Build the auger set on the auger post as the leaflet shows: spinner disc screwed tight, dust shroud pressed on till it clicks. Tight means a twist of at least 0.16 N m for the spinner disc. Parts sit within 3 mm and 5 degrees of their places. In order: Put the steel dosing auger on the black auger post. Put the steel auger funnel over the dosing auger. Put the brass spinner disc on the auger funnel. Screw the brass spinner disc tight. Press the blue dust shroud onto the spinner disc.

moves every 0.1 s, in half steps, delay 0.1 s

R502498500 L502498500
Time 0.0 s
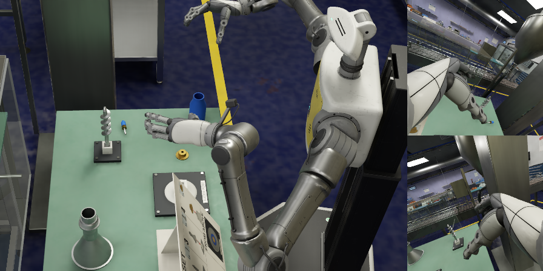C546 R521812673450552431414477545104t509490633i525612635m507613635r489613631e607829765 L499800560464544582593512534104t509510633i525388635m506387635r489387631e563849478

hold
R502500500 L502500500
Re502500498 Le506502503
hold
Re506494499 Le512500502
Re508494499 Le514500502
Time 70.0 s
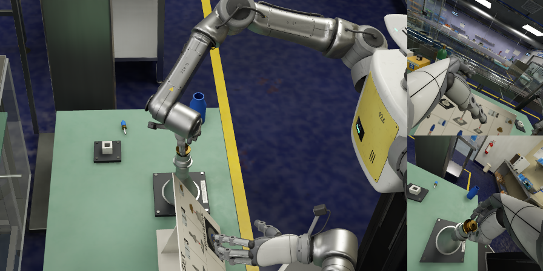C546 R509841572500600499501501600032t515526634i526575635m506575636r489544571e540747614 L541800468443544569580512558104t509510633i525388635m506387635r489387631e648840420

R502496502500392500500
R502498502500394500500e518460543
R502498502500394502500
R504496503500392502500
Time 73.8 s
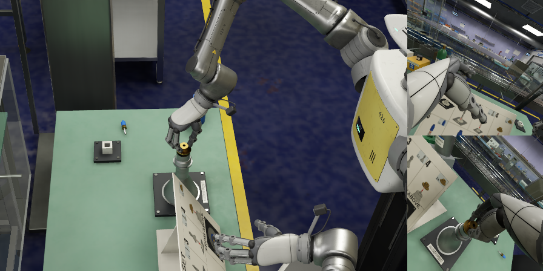C546 R509841572501600500407501464018t516533634i526566636m507567636r489544565e553734647 L541800468443544569580512558104t509510633i525388635m506387635r489387631e648841420

R502498500502604502500t502522493r500501497
R502498498502608502500t502522493m500490496r500501497
R502498500502608500500t502522493r500501498e469520403
R502498502502608500500t502522493r500501498
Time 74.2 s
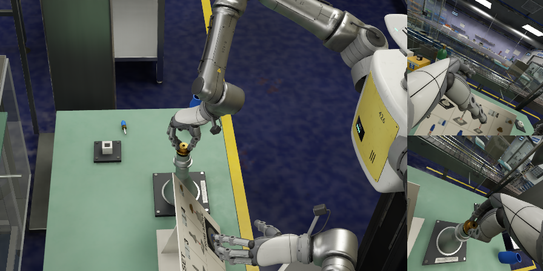C546 R509841572500600499412501547018t516532635i526566636m507567636r489545561e546737628 L541800468443544569580512558104t509510633i525388635m506387635r489387631e648840420

R504498503502608500500t502522493r500501499
R504498501502608498500t502522493
R502498500502610498500t502522493
R502500502500608500500t502522493e484546457
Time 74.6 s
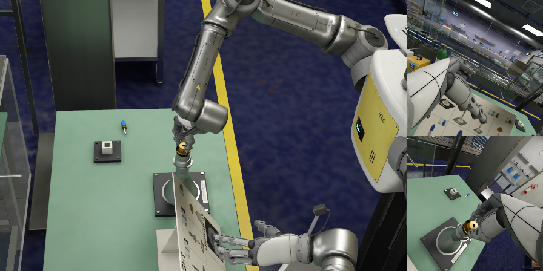C546 R509841572500600500464500593018t516533634i526566636m507567636r489546560e542743618 L541800468443544569580512558104t509510633i525388635m506387635r489387631e648840420

R504500503500606500500t502522493
R504498503500608500500t502522493i498490497
R504498503500608500500t502522493
R502500502498608500500t502522493
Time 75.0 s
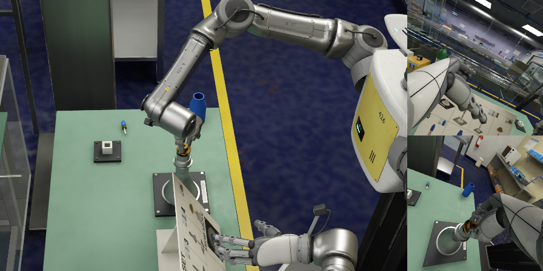C546 R509841572499600501552500586018t516533634i526566636m507567636r489546560e538755613 L541800468443544569580512558104t509510633i525388635m506387635r489387631e648840420

R502500502498608500500t502522493
R504498503498608500500t502522493
R504498503498608500500t502522493e501530551
R502500502498608500500t502522493
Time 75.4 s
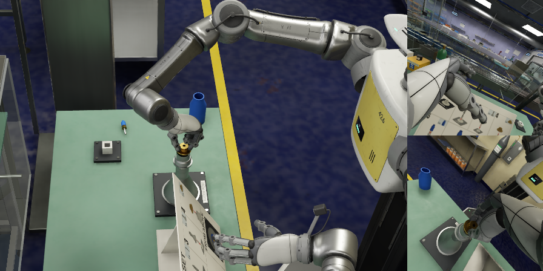C546 R509841572499600501595501531018t516533634i526566636m507567636r489546560e538762619 L541800468443544569580512558104t509510633i525388635m506387635r489387631e648840420

R502500502498608500500t502522493
R501500504496608499500t502522493
R503498505496608499500t502522493
R503498505496610499500t502522493
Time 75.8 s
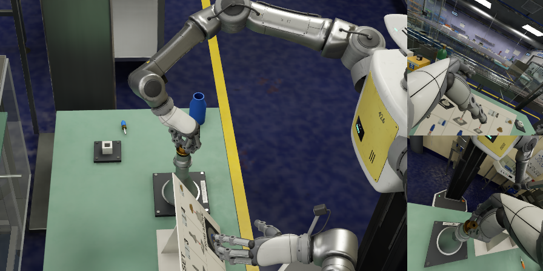C546 R509841572500600502583501445018t516533634i526566636m507567636r489546560e542765640 L541800468443544569580512558104t509510633i525388635m506387635r489387631e648841420

R502500502498610502500t502522493
R502500502498608502500t502522493
R504500503496608501500t502522493
R502500502496608501500t502522493i499490497
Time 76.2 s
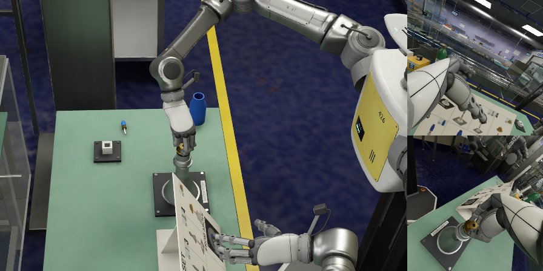C546 R509841572500600502517502401018t516533635i526566636m507567636r489546560e551759658 L541800468443544569580512558104t509510633i525388635m506387635r489387631e648841420

R502500502498604502500t502522493e527418512
R504500499498598502500t501522493
R504500501498584502500t501522493
R504498503500548502500t502522493i498491497
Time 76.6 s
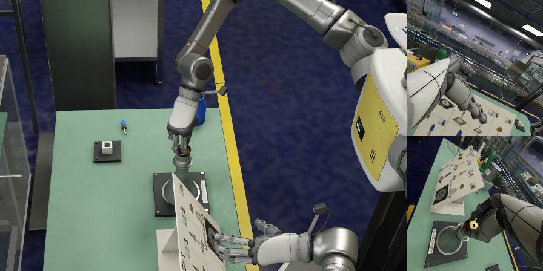C546 R509841572501600500447500415017t516533634i527566636m507567636r489546560e555737653 L541800468443544569580512558104t509510633i525388635m506387635r489387631e648840420

Rt502522493
Rt501521493
Rt501516495i498494498m499492497
Rt501516495
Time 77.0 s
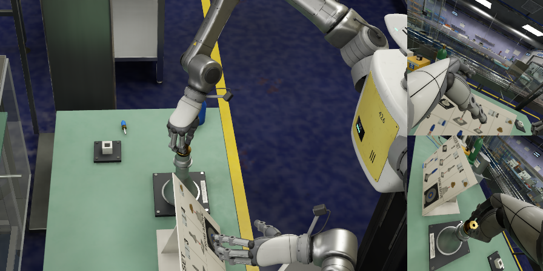C546 R509841572500600500442500419018t516533634i526566636m507567636r489546560e555733650 L541800468443544569580512558104t509510633i525388635m506387635r489387631e648840420

R502498500500500500500t501514496m500493497
Rt500506499i500497499m500497499
Rt500499500i501500500m501500500
hold
R502498502500498500500i500501500m500501500
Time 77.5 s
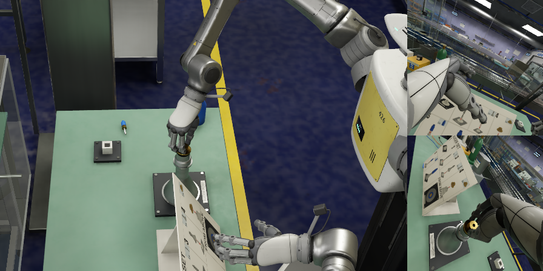C546 R509841572500600500442500418020t515531635i527567636m507568636r489546560e555733650 L541800468443544569580512558104t509510633i525388635m506387635r489387631e648840420

R504500501500468500500t500500499
R504500501500428500500t500499500i499502500m500502500e494620574
R499500508500406500500t499495500i500506500m500506500r500499502
R499500506498396500500t499494500i499509500m500509500r500499505
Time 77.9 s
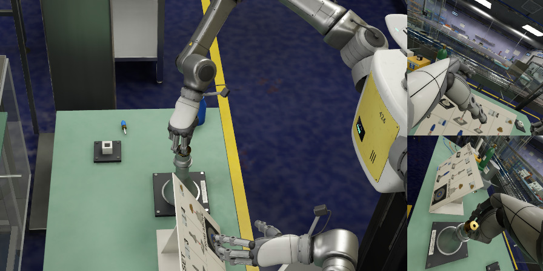C546 R510841572500600502474502404023t515530634i526569636m507569636r489546560e554751660 L541800468443544569580512558104t509510633i525388635m506387635r489387631e648841420

R502500502498392498500t499496499m500509499r500499506
R502500498498390498500t500500499r500499506
R503498496500392498500t500501500i500500499m500502500r500499505
R502498498500394498500m500498500r500499505
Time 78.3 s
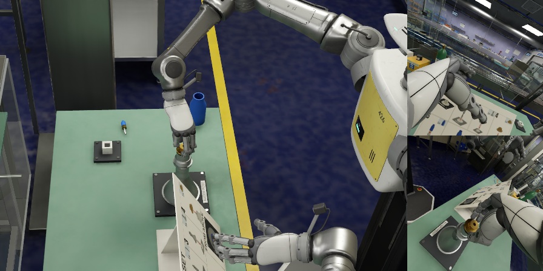C546 R509841573499600500551500414036t514526634i526577636m507578635r489544567e546764650 L541800468443544569580512558104t509510633i525388635m506387635r489387631e648840420

R502496500500392498500i500499500e459514391
R504498501502392500500m500498500
R504496499504392501500m500499500e475492391
R504496499504392501500
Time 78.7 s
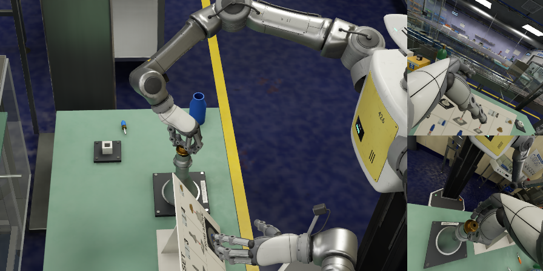C546 R509841573499600499597500478034t514526634i526576636m507576635r489544571e539765630 L541800468443544569580512558104t509510633i525388635m506387635r489387631e648841420

R502496498504392501500
R502498500504392501500e497474425
R502498502502392500500
R504496503502392500500
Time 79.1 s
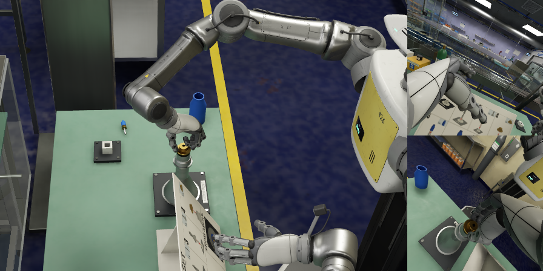C546 R509841572500600499584501555034t514526634i526576636m507576635r489544571e538759616 L541800468443544569580512558104t509510633i525388635m506387635r489387631e648840420

R504496503504390501500
R502496502504392503500
R502498502502392502500e511450493
R502496502500392500500
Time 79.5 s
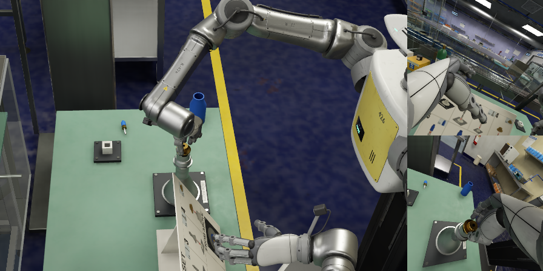C546 R509841572500600500518500598034t514526634i526576636m507576635r489544571e540749613 L541800468443544569580512558104t509510633i525388635m506387635r489387631e648840420

R502496502500392500500e512462528
R502496502502392502500
R502498502500392502500
R504496503500394500500
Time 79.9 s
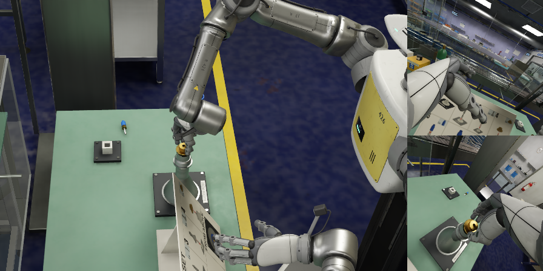C546 R509841572500600500440500580034t514526634i526576636m507576635r489544571e543741622 L541800468443544569580512558104t509510633i525388635m506387635r489387631e648841420

R504498503500394500500
R504498503500392500500
R504498503498392500500e530488587
R503496505498392500500
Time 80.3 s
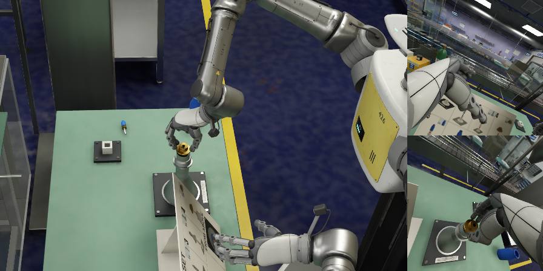C546 R509841572501600501401501512034t514526634i526576636m507576635r489544571e549737639 L541800468443544569580512558104t509510633i525388635m506387635r489387631e648841420

R501496504498406502500
R501498504496424499500e520492541
R504498503496436497500
R502498500496446499500
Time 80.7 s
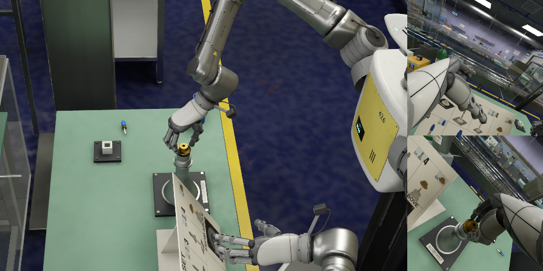C546 R510841572501600502414501449034t514526634i526576636m507576635r489544571e554734648 L541799468443544569580512558104t509510633i525388635m506387635r489387631e648840420

R500496500496466501500
R500496502m500499500
hold
hold
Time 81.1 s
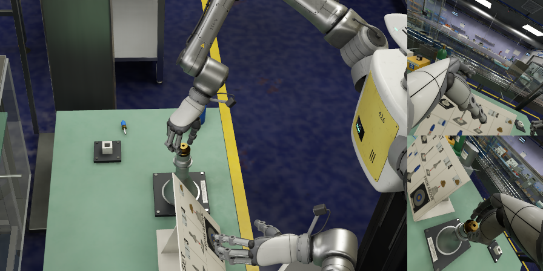C546 R509841572500600500427500432034t514526634i526576636m507575635r489544571e555734649 L541800468443544569580512558104t509510633i525388635m506387635r489387631e648840420

hold
Rt500502500i500498500m500499500
R502500500500502500500t501505500i500494500m500495500e498510502
Re497514508
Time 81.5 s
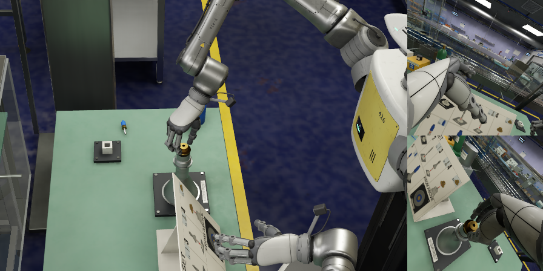C546 R509841572500600500426500432032t515527634i526575636m507575635r489544571e555734649 L541800468443544569580512558104t509510633i525388635m506387635r489387631e648840420

Rt501505500i500494500m500495500
Rt501504500i500494500m500495500e497510506
R504498503500502500500t501504500i500494500m500495500
Rt500499500i500496500m500495500
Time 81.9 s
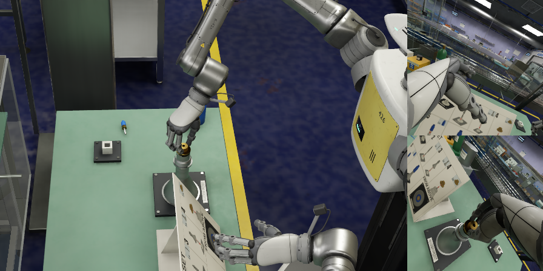C546 R509841572500600500426500433020t515531635i526567636m507568636r489544571e554736651 L541800468443544569580512558104t509510633i525388635m506387635r489387631e648840420

Rt500505499i499497499m500499499
Rt501513497i499494498m500496498r500500498e497496490
R504500503500506500500t502521494i498491497m500493497r500500497
R504500501500526500500t502521493i498490496m500492496r500500497
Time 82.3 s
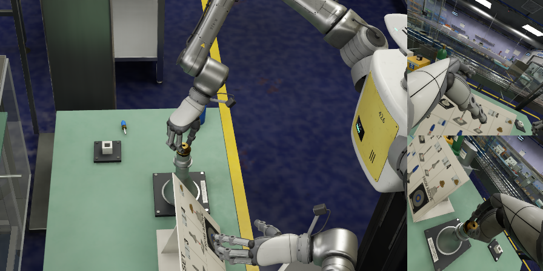C546 R509841572500600500424500435018t516533634i526566636m507567635r489544570e555735650 L541800468443544569580512558104t509510633i525388635m506387635r489387631e648841420

R504500501500548500500t502521493i498488496m499490496r500500497
R502498500500560500500t502520493r500500497e485510476
R500498500502578500500t502520493r500500497
R500498500502596500500t502520493r500500497
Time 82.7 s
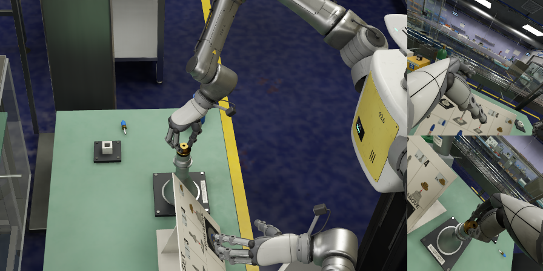C546 R509841572501600499406501466016t516534634i526566636m506567635r489544566e553736648 L541800468443544569580512558104t509510633i525388635m506387635r489387631e648841420

R502498500502604502500t502520493r500501497e464510414
R502498500502608502500t502520493r500501497
R504498501502608500500t502520493r500501497
R504498501502608500500t502520493e474526413
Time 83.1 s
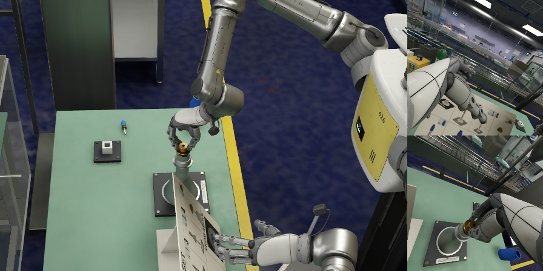C546 R509841572500600499409501542016t516533634i526566636m506566635r489545563e546738633 L541800468443544569580512558104t509510633i525388635m506387635r489387631e648840420

R504498503502608500500t502520493r500501498
R504498503502608498500t502520493
R502498502502608498500t501520493r500501499
R502498502500608498500t501520493
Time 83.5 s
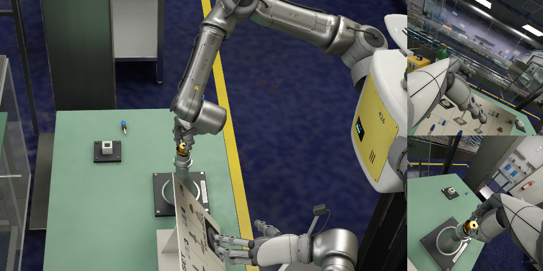C546 R509841572500600500478500597016t516533634i526566636m506566635r489546560e540748617 L541800468443544569580512558104t509510633i525388635m506387635r489387631e648840420

R504498501500608500500t501521493
R504498503500608500500t501520494e488550482
R504498503500606500500t501520494
R502500502498606500500t501521493
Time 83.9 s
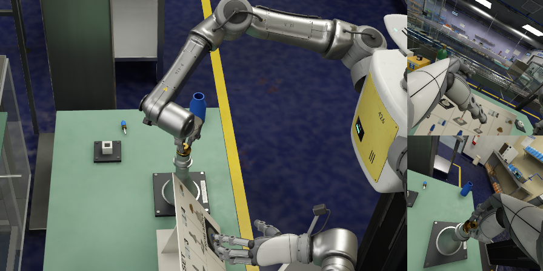C546 R509841572499600501555500583016t516533634i526565636m506566635r489546560e538758614 L541800468443544569580512558104t509510633i525388635m506387635r489387631e648841420

R502498502498608500500t501521493
R501498504498608500500t501521493
R501500504498606500500t501521493e503530553
R504498503498606500500t501521493
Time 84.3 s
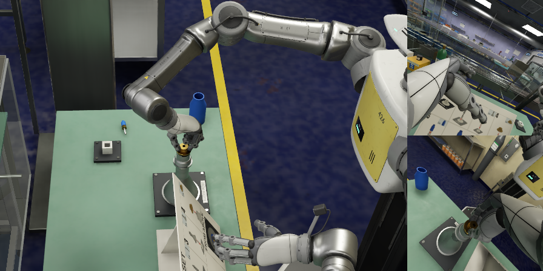C546 R509841572500600501596500527016t516533634i526565636m506566635r489546560e538765620 L541800468443544569580512558104t509510633i525388635m506387635r489387631e648841420

R504498503498608500500t501521493
R503500505496608501500t501521493
R501498504496608501500t501521493
R501498504498608502500t501521493m500492497
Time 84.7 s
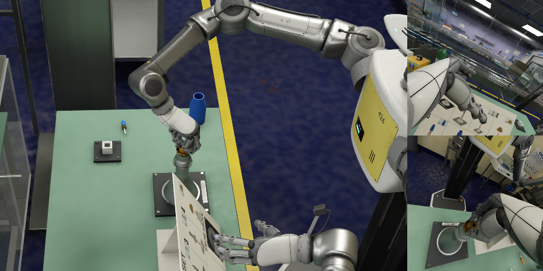C546 R509841572500600502581501441016t516533634i526565636m506566635r489546560e542767642 L541800468443544569580512558104t509510633i525388635m506387635r489387631e648841420

R502500502498608502500t501521493
R504500503496608501500t501521493
R504498503496608501500t501521493
R502498502498608502500t501521493
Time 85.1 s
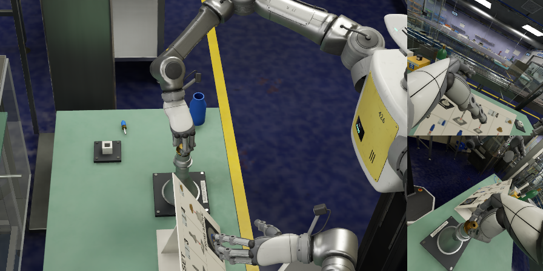C546 R509841572501600502513502401016t516533634i526565636m506566635r489546560e551761660 L541800468443544569580512558104t509510633i525388635m506387635r489387631e648841420

R504498501498600502500t501521493e525414510
R504500499497590504500t501521493
R504500501499576504500t501521493
R504498503500544502500t501521493
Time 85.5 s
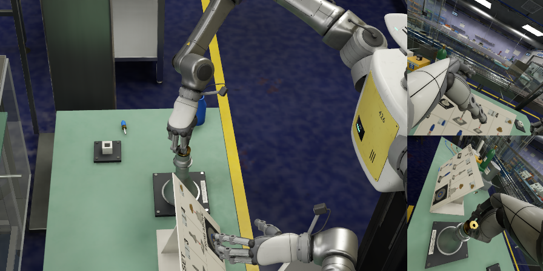C546 R509841572501600500452501412016t516533634i526565636m506566635r489546560e555745658 L541799468443544569580512558104t509510633i525388635m506387635r489387631e648841420

Rt501521493
Rt501521493
Rt501521493
Rt500521493
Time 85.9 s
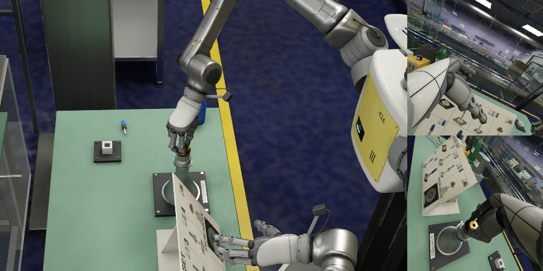C546 R509841572501600500442500419016t516533634i526565636m506566635r489546560e555735651 L541800468443544569580512558104t509510633i525388635m506387635r489387631e648841420

Rt500520494
Rt500510498i499495499m500496499
Rt500500499i500501500m500500501
Rt500499500m500501500
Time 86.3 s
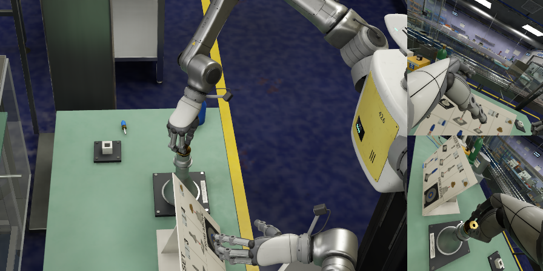C546 R509841572500600500442500419017t516533634i526566636m506567635r489546560e555734651 L541800468443544569580512558104t509510633i525388635m506387635r489387631e648840420

R502498502500498500500
R502500500500474500500t500499500i500501500m500501499e496556540
R502500500500436500500i500502500m500502500
R501500506500410500500t499496500i500506500m500506500r500500501e491636561
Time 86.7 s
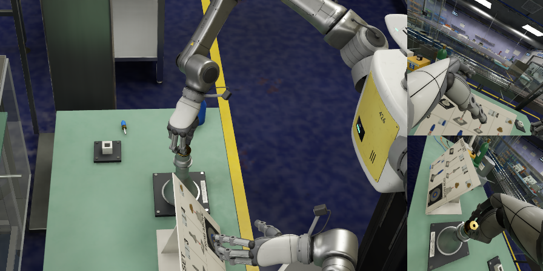C546 R509841572500600501454501411021t515530634i526567636m506568635r489546560e555739654 L541800468443544569580512558104t509510633i525388635m506387635r489387631e648840420

R499500510498398500500t499494500i500510500m500508500r500498505
R500500502498394498500i499510499m500506500r500497507
R502500498498392498500t500498500m501502500r500497507
R505498497498392498500t500501500i499500500r500499506e455534419
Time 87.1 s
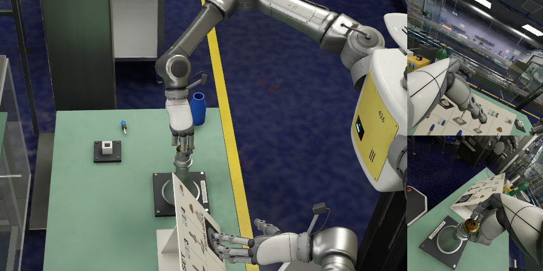C546 R509841573500600501529501404036t514525634i526577635m506576635r489544566e551762659 L541800468443544569580512558104t509510633i525388635m506387635r489387631e648840420

R504498499500392498500r500500504
R502498500502392500500i500497500
R502498500502392500500
R502498500504392501500r500500501
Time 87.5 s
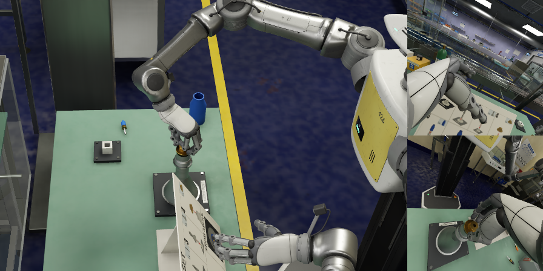C546 R509841573500600499593500464033t515526634i525575635m507575635r489543571e541768637 L541800468443544569580512558104t509510633i525388635m506387635r489387631e648840420

R502496498504392501500
R502496500504394501500
R502496500504392501500
R504498503504392501500e497464433
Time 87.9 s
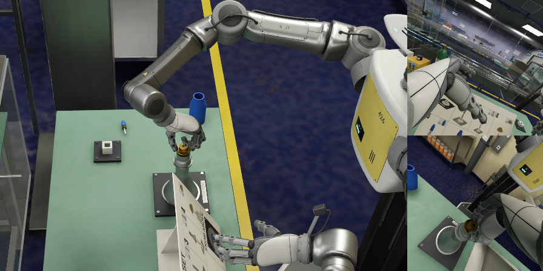C546 R509841572500600499590501543033t515526634i525575635m507575635r489543571e538765620 L541800468443544569580512558104t509510633i525388635m506387635r489387631e648841420

R504498503504392501500
R502496502502392500500
R502496502502392500500
R502496502502392502500
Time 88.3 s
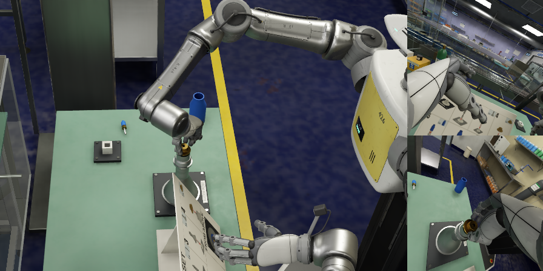C546 R509841572501600499531500595033t515526634i525575635m507575635r489543571e539755614 L541800468443544569580512558104t509510633i525388635m506387635r489387631e648841420

R502496502502392502500
R502496502502392500500
R502498502500392500500
R502498502500394502500
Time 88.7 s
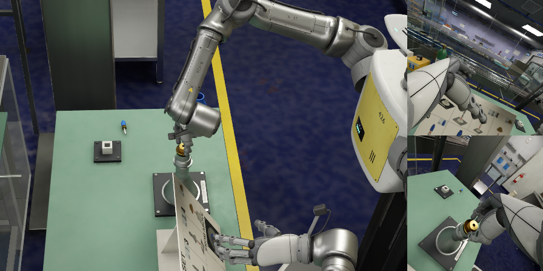C546 R509841572501600500452500588033t515526634i525575635m507575635r489543571e541746620 L541800468443544569580512558104t509510633i525388635m506387635r489387631e648841420

R501496504500394502500
R504496503500392500500
R504498503498392500500
R502498502498394500500
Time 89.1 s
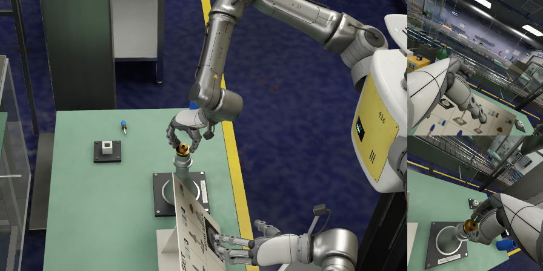C546 R509841572501600501404500526033t515526634i525575635m507575635r489543571e546740635 L541800468443544569580512558104t509510633i525388635m506387635r489387631e648841420

R501498504498392500500
R503498505498400502500e532494573
R503498505496418499500
R504498503496430499500
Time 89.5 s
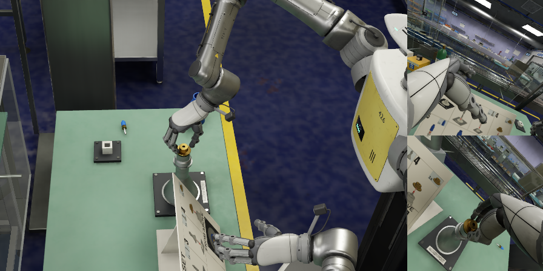C546 R510841572501600502410501456033t515526634i525575635m507575635r489543571e553738650 L541799468443544569580512558104t509510633i525388635m506387635r489387631e648840420

R502498500496440499500
R500496502498464500500
hold
hold
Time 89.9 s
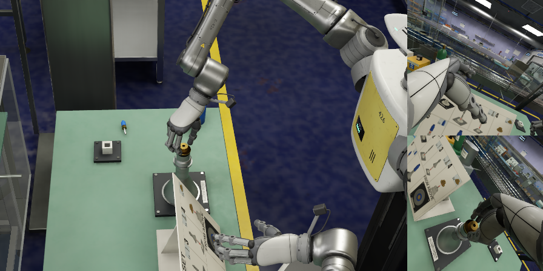C546 R509841572500600501427501432033t515526634i525575635m507575635r489543571e554737652 L541800468443544569580512558104t509510633i525388635m506387635r489387631e648841420

R502500500
hold
Rt500502500m500498500
Rt501505500i500496500m500495500
Rt501505500
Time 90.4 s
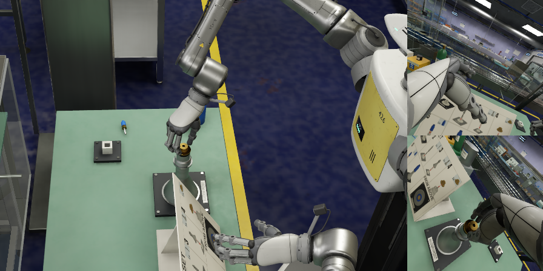C546 R509841572500600501426501432030t515528634i525575635m507573635r489543571e554737652 L541800468443544569580512558104t509510633i525388635m506387635r489387631e648840420

R504498503t501505500m500495500
R504498503498502502500t501504500i500496500m500495500
Rt501504500m500495500
R502500502500502500500t500499500i500496501m499500500
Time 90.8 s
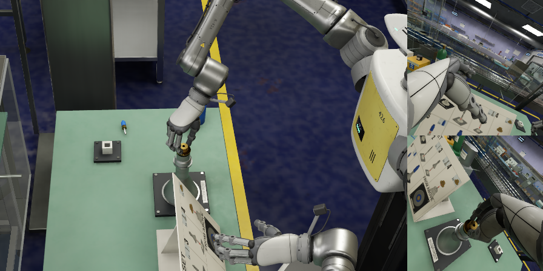C546 R509841572500600500426500433021t515532635i525569635m507568636r489543571e555737653 L541800468443544569580512558104t509510633i525388635m506387635r489387631e648840420

Ri500496500m500501499
Rt500500499i500495500
R504498501500502500500t501508498i500497499m500496499
R504498501500506500500t502520495i499494498m499491498r500501497
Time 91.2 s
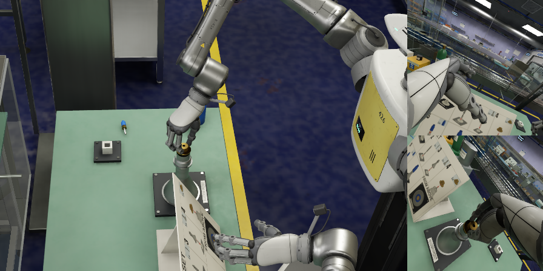C546 R509841572500600500425500434022t515530634i526567636m507569635r489543571e554737652 L541800468443544569580512558104t509510633i525388635m506387635r489387631e648840420

R504500501500530500500t503529490i498489495m499487495r500500497e492516499
R504500501500558500500t503526491i498488496r500500497
R502500502500576500500t502521493i498489496m500489495r500500497
R502498500502586502500t502523492i498487496m500488495r500500497
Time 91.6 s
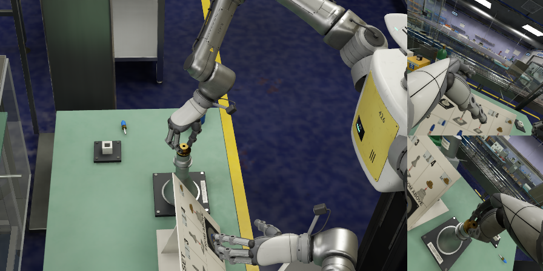C546 R509841573501600500409501458017t516534634i526568635m506567635r489543568e553740652 L541800468443544569580512558104t509510633i525388635m506387635r489387631e648840420

R502498498502592502500t502526490i498486495m500487494r500500497
R500498498502594500500t503528490m499486494r500501497e467506421
R502498500502594500500t503528490i497486495r500501497
R504498501502594500500t503528489r500501497
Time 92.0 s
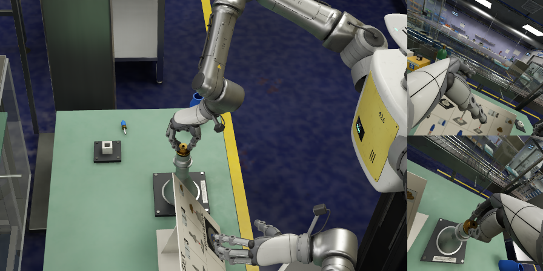C546 R509841572500600499406501534017t516534634i527567635m506566635r489544564e546742636 L541800468443544569580512558104t509510633i525388635m506387635r489387631e648841420

R502498500502592500500t503527489r500501497
R502498502502592500500t502527489
R504498503502568500500t502527490r500501498
R504498501502532500500t502527490r500501499
